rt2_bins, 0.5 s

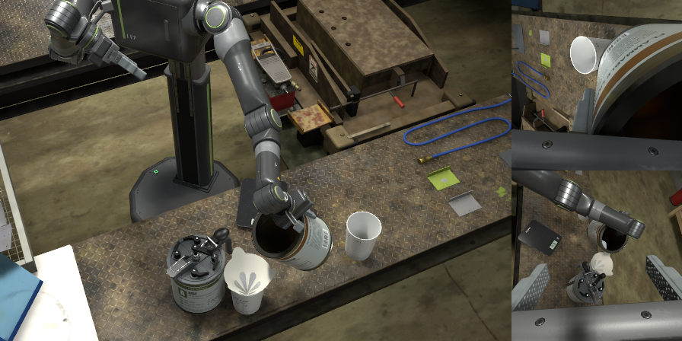R 534 184 769, -19 72 -67, 65 60 46, 110. L 502 666 344, -47 46 -75, 54 -53 -66, 6. Camera 1581 859 1820, -61 -21 -76, -34 94 2

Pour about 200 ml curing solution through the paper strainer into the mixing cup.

0 128 128 128 128 128 128 0 132 127 126 135 136 128 252
